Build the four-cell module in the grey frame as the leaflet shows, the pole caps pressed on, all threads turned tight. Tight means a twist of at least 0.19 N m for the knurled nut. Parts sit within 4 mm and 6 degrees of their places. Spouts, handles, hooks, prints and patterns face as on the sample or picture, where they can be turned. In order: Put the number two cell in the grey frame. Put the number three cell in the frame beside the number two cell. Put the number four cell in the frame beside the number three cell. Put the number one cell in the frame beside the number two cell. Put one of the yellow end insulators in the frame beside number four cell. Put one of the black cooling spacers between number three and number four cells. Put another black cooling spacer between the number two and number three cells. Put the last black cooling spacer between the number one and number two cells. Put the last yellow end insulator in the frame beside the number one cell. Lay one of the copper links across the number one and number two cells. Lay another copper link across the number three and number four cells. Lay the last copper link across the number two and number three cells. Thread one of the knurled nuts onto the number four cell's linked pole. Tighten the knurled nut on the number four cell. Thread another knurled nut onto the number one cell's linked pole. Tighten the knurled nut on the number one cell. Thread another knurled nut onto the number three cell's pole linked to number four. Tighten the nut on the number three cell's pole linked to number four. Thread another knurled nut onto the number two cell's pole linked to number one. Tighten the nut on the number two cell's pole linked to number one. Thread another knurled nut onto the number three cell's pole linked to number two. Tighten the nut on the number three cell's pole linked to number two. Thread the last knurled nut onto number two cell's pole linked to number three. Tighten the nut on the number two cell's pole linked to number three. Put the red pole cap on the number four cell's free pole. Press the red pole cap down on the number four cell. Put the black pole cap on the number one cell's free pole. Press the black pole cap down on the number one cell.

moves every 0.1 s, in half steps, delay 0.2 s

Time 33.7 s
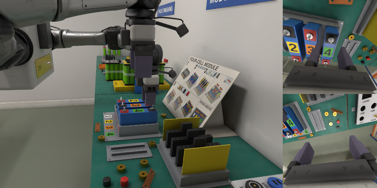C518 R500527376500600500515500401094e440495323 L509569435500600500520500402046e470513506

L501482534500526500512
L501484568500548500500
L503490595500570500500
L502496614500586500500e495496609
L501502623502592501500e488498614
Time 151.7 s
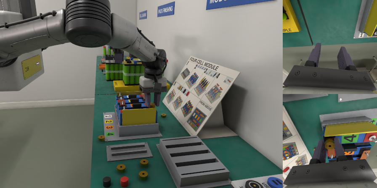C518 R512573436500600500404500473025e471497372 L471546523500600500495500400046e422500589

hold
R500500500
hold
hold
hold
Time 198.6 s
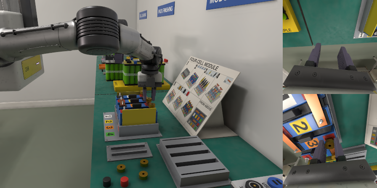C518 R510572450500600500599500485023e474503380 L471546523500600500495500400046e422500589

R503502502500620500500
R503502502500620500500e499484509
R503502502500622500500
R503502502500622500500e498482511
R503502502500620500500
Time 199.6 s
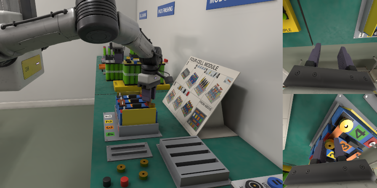C518 R509572450500600500419500441023e473493385 L471546523500600500495500400046e422500589

R503504499500572500500
hold
hold
hold
hold
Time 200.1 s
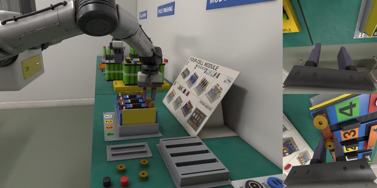C518 R510572450499600501400499492023e472490387 L471546523500600500495500400046e422500589

hold
hold
hold
hold
R500498500500450500500
R500498500500400500500
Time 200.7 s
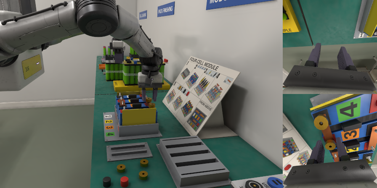C518 R510573450500600501400500491033e472491387 L471546523500600500495500400046e422500589

R500500500500382500500e503520488
R500500500500380500500
R500500500501380498500e503520488
R500502500501380498500
R500500500500378500500e503518492
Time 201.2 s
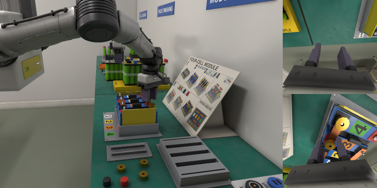C518 R510572450499600500446500416033e473496383 L471546523500600500495500400046e422500589

R500500500500378500500
R500500500500380500500e502512494
R500500500500380500500
R500500500500380500500e502516494
R500500500500380500500
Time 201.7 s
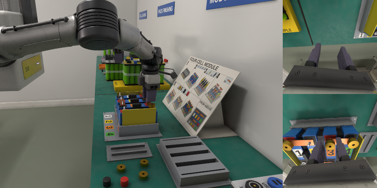C518 R510573450500600500553500415033e474501381 L471546523500600500495500400046e422500589

R500500500500378500500e501510496
R500500500502380501500
R500500500501380498500e501510496
R500500500501380498500
R500500500500378500500e501510498
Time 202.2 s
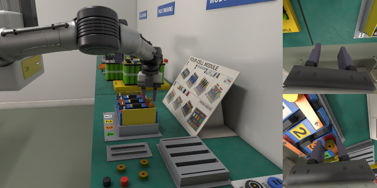C518 R510572450500600500598500522033e474504379 L471546523500600500495500400046e422500589

R500500500500378500500
R500500500500380500500e501508498
R500500500500380500500
R500500500501380498500e501508498
R500500500503380499500
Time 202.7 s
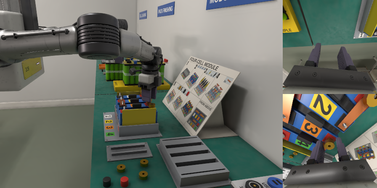C518 R510572450499600500533500594033e475507379 L471546523500600500495500400046e422500589

R500498500500380500500e499504497
R500500500500386500483
R500500500500428500500
R500502500
R500500500500496500500
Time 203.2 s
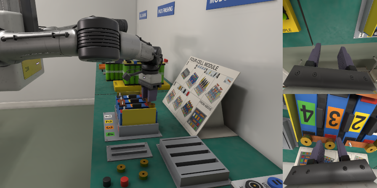C518 R510572450500600500434500575033e475510378 L471546523500600500495500400046e422500589

hold
hold
hold
hold
hold
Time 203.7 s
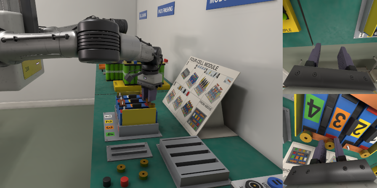C518 R510572450499600500431500572023e475510378 L471546523500600500495500400046e422500589

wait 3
R503498499500550500500
R503498499500600500500e499488502
R503500499500620500500
R503500499500622500500
R502500501500620500500e499486504
R502500501498620499500
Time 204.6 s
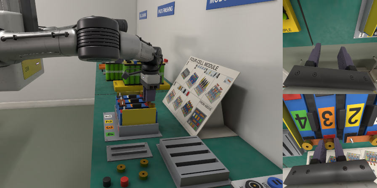C518 R510572450499600501493499600023e475508378 L471546523500600500495500400046e422500589

R502500501499622502500
R502500501499620502500e499490504
R502500501500620500500
R502500501498622499500e500488507
R502500501500622500500
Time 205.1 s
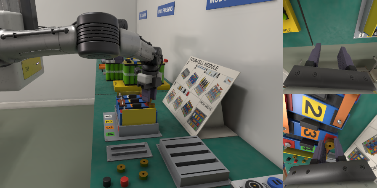C518 R510573450499600500587500550023e474505379 L471546523500600500495500400046e422500589

R503500502500622500500e498484506
R503500502500620500500
R503500502500620500500e499484509
R503500502500622500500
R503500502500622500500e499484509
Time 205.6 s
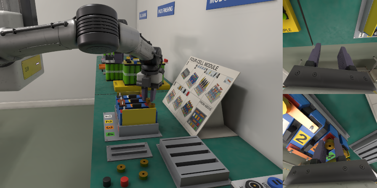C518 R509573450499600500582501443023e474501380 L471546523500600500495500400046e422500589

R504500501500622500500
R504500501500620500500e498480511
R504500501500620500500
R504500501498622499500
R504500501498620499500e497478515
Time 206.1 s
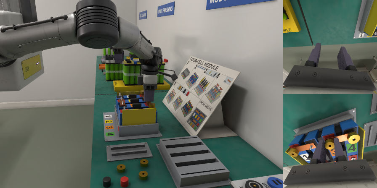C518 R509573450499600501484501401023e473497383 L471546523500600500495500400046e422500589

R504500501500620500500
R504500501500620500500
R503500499500614500510e496478514
R503500499498572499500
hold
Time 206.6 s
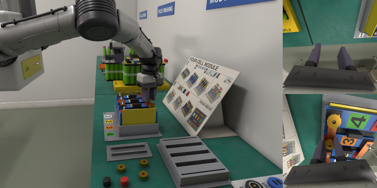C518 R510573450500600501404500470023e473492386 L471546523500600500495500400046e422500589

R503500499500504500500
hold
hold
hold
hold
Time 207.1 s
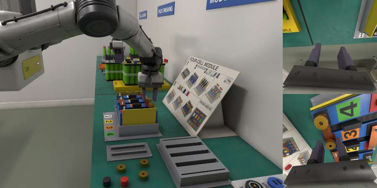C518 R510573450500600500400500492033e473491386 L471546523500600500495500400046e422500589

hold
R500498500500450500500
R500498500500400500500e503518488
R501500498500380500500
R500502500500380500500e505524489
R500500500500380500500
R500500500500378500500e503516492
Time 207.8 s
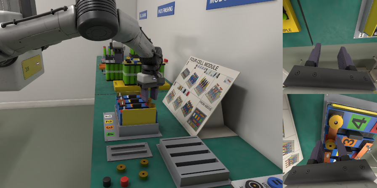C518 R510572450500600500429500430033e473495384 L471546523500600500495500400046e422500589

R500500500500378500500
R500500500500380500500e502514494
R500500500502380501500
R500500500503380499500e503518492
R500502500501380498500
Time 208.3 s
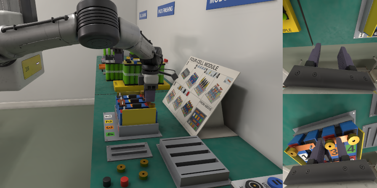C518 R510572450499600500543500410033e474500381 L471546523500600500495500400046e422500589

R500500500500380500500e501510496
R500500500500380500500
R500498500500380500500e501510496
R500500500500378500500
R500500500501378498500e501510496
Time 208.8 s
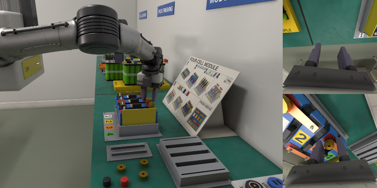C518 R510572450499600500600501499033e474504380 L471546523500600500495500400046e422500589

R500502500501380498500
R500498500500380500500e501510498
R500500500500380500500
R500500500500380500500e501510498
R500502500500380500500
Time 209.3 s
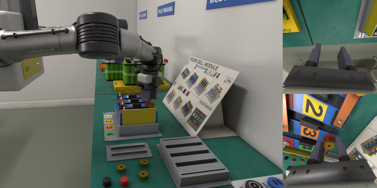C518 R510572450499600500553500585033e475507379 L471546523500600500495500400046e422500589

R500500500501378498500e499502497
R500500500503380499500
R500498500500388500482
R500500500500428500500
hold
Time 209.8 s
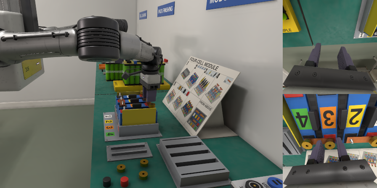C518 R510572450500600501448499585033e475510378 L471546523500600500495500400046e422500589

R500500500
R500500500500500500500
hold
hold
R501500498500500500491
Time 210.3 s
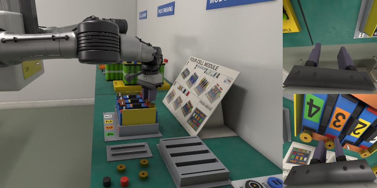C518 R510572450499600501431499572023e475510378 L471546523500600500495500400046e422500589

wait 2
R501500498500550500500e501490506
R501500498500600500500
R501500498499620502500
R500500500499620502500e499488504
R500500500497620501500
R500500500498622499500
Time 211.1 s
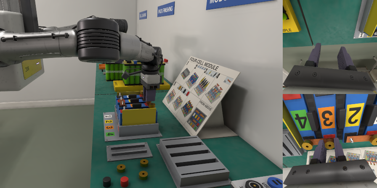C518 R510572450499600501493499600023e474508378 L471546523500600500495500400046e422500589

R502500501500622500500e499486504
R502500501500620500500
R502500501500620500500
R502500501499620502500e499490504
R502500501499622502500
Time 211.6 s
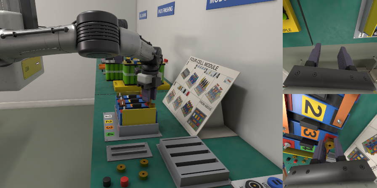C518 R510572449500600500587500550023e474505379 L471546523500600500495500400046e422500589

R503500502500622500500e498484506
R503500502500620500500
R503500502500620500500
R503500502500622500500e499484509
R505500503498620499500
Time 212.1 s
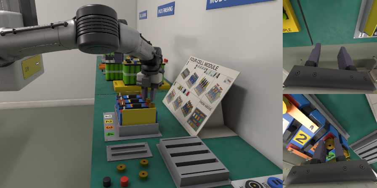C518 R509573449499600500582501443023e474502380 L471546523500600500495500400046e422500589

R506500502498620499500
R506500502500622500500e498480511
R504500501500622500500
R504500501498622499500
R504500501498620499500e496480509
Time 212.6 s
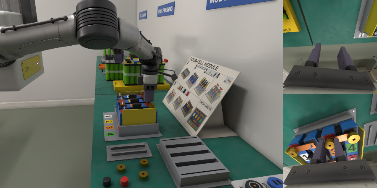C518 R509573450499600500484500401023e474497383 L471546523500600500495500400046e422500589

R506500499498620499500
R506500499498620499500
R506500499498614499510e496478514
R504500498498572499500
R504500498500526500500
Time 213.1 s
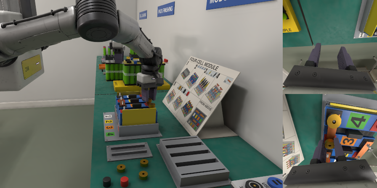C518 R510573450499600500405499470023e473492386 L471546523500600500495500400046e422500589

hold
hold
R499500502
hold
hold
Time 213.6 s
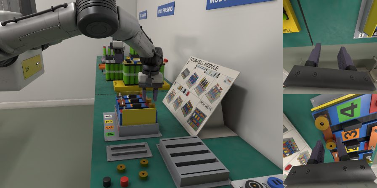C518 R510573450499600501400499491033e473492386 L471546523500600500495500400046e422500589

hold
R500500500500450500500
R500500500501402498500e503516488
R500500500501382498500
R500500500500380500500
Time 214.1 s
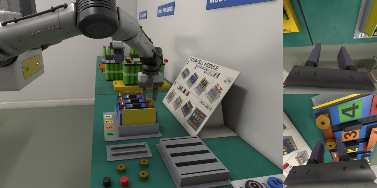C518 R510573450499600500406499467033e473494385 L471546523500600500495500400046e422500589

R500502500500380500500e502520489
R500500500500380500500
R500500500500380500500e502514494
R500500500500378500500
R500500500501378498500e501514491
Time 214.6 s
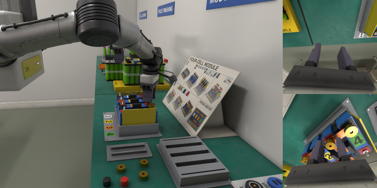C518 R510573450499600500488500401033e474499382 L471546523500600500495500400046e422500589

R500500500500380500500
R500500500500380500500e502514494
R500500500500380500500
R500500500500380500500e501510496
R500500500500380500500
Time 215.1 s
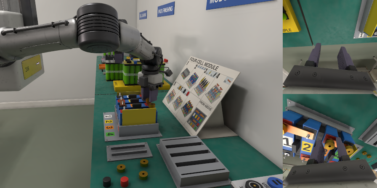C518 R510573450500600500585500447033e474503380 L471546523500600500495500400046e422500589

R500500500502380501500e501510496
R500500500502378501500
R500500500501380498500
R500500500501380498500e501508498
R500500500500378500500
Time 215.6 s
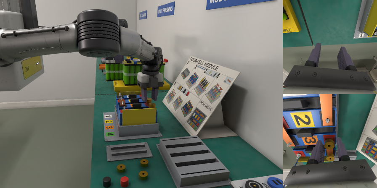C518 R510572450499600500585500553033e475507379 L471546523500600500495500400046e422500589

R500500500500380500500
R500502500500380500500e499506497
R500500500501378498500
R500498500501380498500
R500500500500388500483e499504497
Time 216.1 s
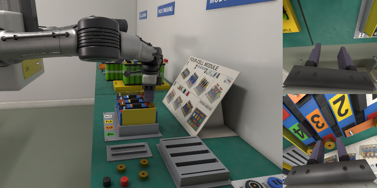C518 R510573450499600500489500599033e475509378 L471546523500600500495500400046e422500589

R500502500500428500500
hold
hold
hold
R501500498500500500500
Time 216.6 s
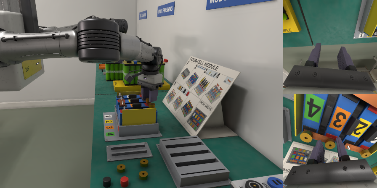C518 R510573450500600500431500572027e475509378 L471546523500600500495500400046e422500589

hold
hold
R501500498499550502490
R501500498499600502500
R501500498500620500500e498490499
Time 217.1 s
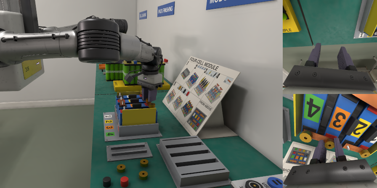C518 R510573450499600500441499581024e475510378 L471546523500600500495500400046e422500589

R500500500500620500500
R500500500498620499500e499486504
R500500500497620501500
R500500500499622502500e499488504
R501500503500620500500
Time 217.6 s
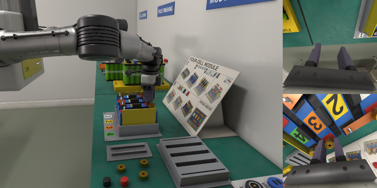C518 R510573449500600500547500588023e474507379 L471546523500600500495500400046e422500589

R501500503500620500500e499488504
R501500503500622500500
R502500504500622500500e500488507
R502500504500620500500
R502500504500620500500e498486506
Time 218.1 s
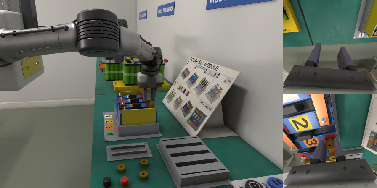C518 R510573449500600500600500495023e474504379 L471546523500600500495500400046e422500589

R505500503500620500500
R505500503500620500500e499486509
R505500503500622500500
R505500503500622500500e499484509
R506500502499622497500
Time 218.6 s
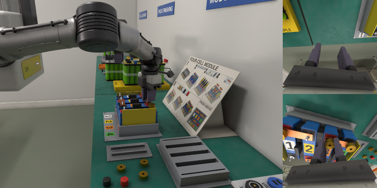C518 R509573450499600500540501408023e474501381 L471546523500600500495500400046e422500589

R506500502499620497500e498480511
R506500502498620499500
R506500499498622499500
R506500499498622499500e497480512
R506500499500620500500
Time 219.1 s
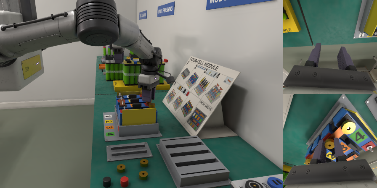C518 R509573450499600500426500433023e473496383 L471546523500600500495500400046e422500589

R506500499500612500510e496476514
R504500498498572499500
R504500498498528499500
hold
hold
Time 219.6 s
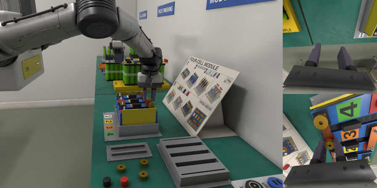C518 R510573450499600500400499492033e473492386 L471546523500600500495500400046e422500589

hold
hold
hold
R500500500500450500500
R500500500500402500500
R500502500500384500500e503520488
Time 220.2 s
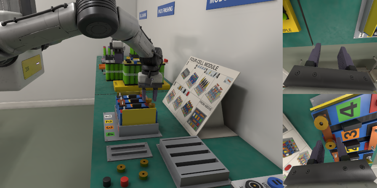C518 R510573450500600500401500488033e473493385 L471546523500600500495500400046e422500589

R500500500501382498500
R500500500500382500500
R500500500500382500500e503518492
R500500500502380501500
R500500500500380500500e501514491
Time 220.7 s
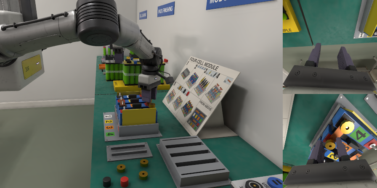C518 R510573450500600500464500407033e474498382 L471546523500600500495500400046e422500589

R500500500500382500500
R500500500500382500500e502514497
R500500500500382500500
R500500500500382500500e501510496
R500500500502382501500
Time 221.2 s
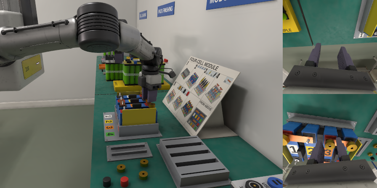C518 R510573450500600500568500426033e474503380 L471546523500600500495500400046e422500589

R500500500501382498500e501508496
R500502500501382498500
R500500500500380500500
R500500500500382500500e501510498
R500500500500390500483
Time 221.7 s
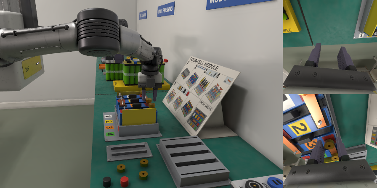C518 R510573450500600500596500527033e474506379 L471546523500600500495500400046e422500589

R500500500500430500500
R500500500500474500500
R500500500
hold
hold
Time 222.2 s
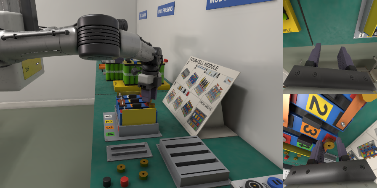C518 R510573450500600500561500579033e475507379 L471546523500600500495500400046e422500589

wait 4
R502500501500500500491
hold
hold
R502500501500544500500e499490502
R502500501500590500500
